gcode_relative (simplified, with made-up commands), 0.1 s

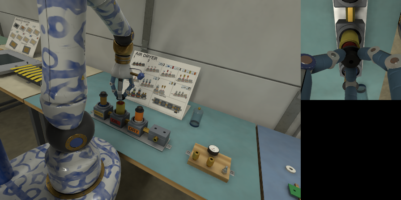R 374 82 160, 0 0 -100, -87 50 0, 23, tips 0 -17 145, 17 10 147, -18 10 147. Base. Camera -152 -301 510, 80 36 -48, 47 -87 13

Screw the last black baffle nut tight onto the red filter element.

G91 G1 X0.4 Y-0.4 Z-2.3 A0.0 B0.0 C0.0 S7.8
